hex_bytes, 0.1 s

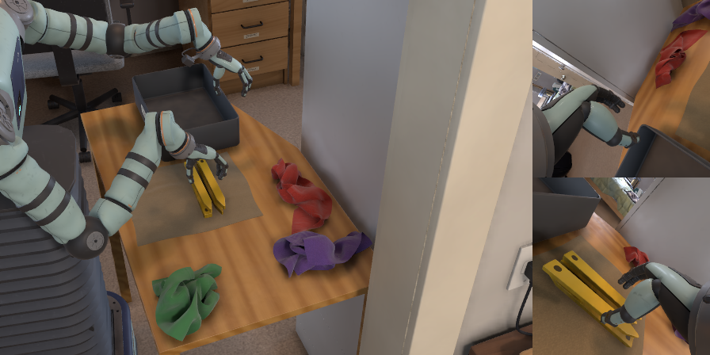R -149 1023 1270, -1 100 3, 94 0 35, 57, tips 12 5 105, 18 74 106, 3 74 105. L -90 904 1466, 0 100 0, -100 0 0, 50, tips 12 -8 104, 18 -71 105, 3 -71 105. Base. Camera 1877, 0 63 78, 100 0 0

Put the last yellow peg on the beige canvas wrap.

8238008378008008001138008008008008008008008008007FB800801800800800604800800800800800800800800800800800800
